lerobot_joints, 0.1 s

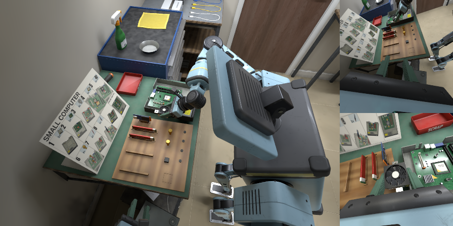R joints 132 45 -109 135 -139 81 101, 512 -176 88, 75 -2 -67, -3 -100 -1, 54. L joints -32 102 77 100 -36 73 -93, 477 318 247, 15 -80 -58, -87 17 -46, 36. Torso joints 379. Base. Camera 366 412 911, 11 -57 -81, -98 -20 0
{"right_j1.pos": 132.3, "right_j2.pos": 45.4, "right_j3.pos": -109.4, "right_j4.pos": 135.3, "right_j5.pos": -139.4, "right_j6.pos": 81.1, "right_j7.pos": 100.6, "right_grip.pos": 49, "left_j1.pos": -32.3, "left_j2.pos": 102.1, "left_j3.pos": 77.0, "left_j4.pos": 100.1, "left_j5.pos": -36.3, "left_j6.pos": 72.8, "left_j7.pos": -92.6, "left_grip.pos": 32, "t1.pos": 378.9, "forward.pos": 0.0, "left.pos": 0.0, "turn_left.pos": 0.0}

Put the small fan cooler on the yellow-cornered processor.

{"right_j1.pos": 135.0, "right_j2.pos": 55.2, "right_j3.pos": -112.1, "right_j4.pos": 135.5, "right_j5.pos": -140.0, "right_j6.pos": 74.6, "right_j7.pos": 93.7, "right_grip.pos": 42, "left_j1.pos": -32.2, "left_j2.pos": 102.1, "left_j3.pos": 77.1, "left_j4.pos": 100.1, "left_j5.pos": -36.3, "left_j6.pos": 72.9, "left_j7.pos": -92.5, "left_grip.pos": 32, "t1.pos": 378.1, "forward.pos": 0.0, "left.pos": -0.1, "turn_left.pos": 0.0}
